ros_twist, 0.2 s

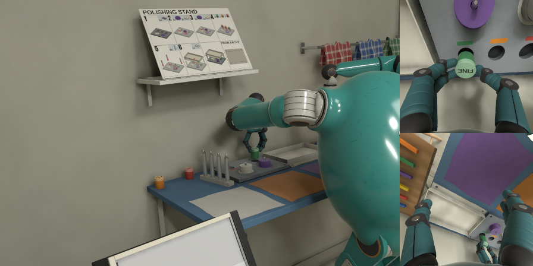R 464 -180 181, 0 0 -100, -73 68 1, 126, tips 0 -75 146, 12 74 147, -12 74 147. L 629 119 78, 14 1 -99, -10 100 0, 30, tips 0 24 145, 12 -24 147, -12 -23 146. Base. Camera -974 928 558, 93 -31 -21, -33 -94 -7

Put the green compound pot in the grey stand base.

right_twist: {linear: {x: 0.000, y: 0.000, z: 0.000}, angular: {x: 0.00, y: 0.00, z: 0.00}}
right_gripper: {position: 0.126}
right_thumb: {thumb_x: 0.000, thumb_y: 0.000, thumb_z: 0.000}
right_index: {index_x: 0.000, index_y: 0.000, index_z: 0.000}
right_middle: {middle_x: 0.000, middle_y: 0.000, middle_z: 0.000}
left_twist: {linear: {x: 0.000, y: -0.001, z: -0.007}, angular: {x: 0.00, y: 0.00, z: 0.00}}
left_gripper: {position: 0.015}
left_thumb: {thumb_x: 0.000, thumb_y: 0.000, thumb_z: 0.000}
left_index: {index_x: 0.000, index_y: 0.000, index_z: 0.000}
left_middle: {middle_x: 0.000, middle_y: 0.000, middle_z: 0.000}
cmd_vel: {linear: {x: 0.000, y: 0.000}, angular: {z: 0.00}}
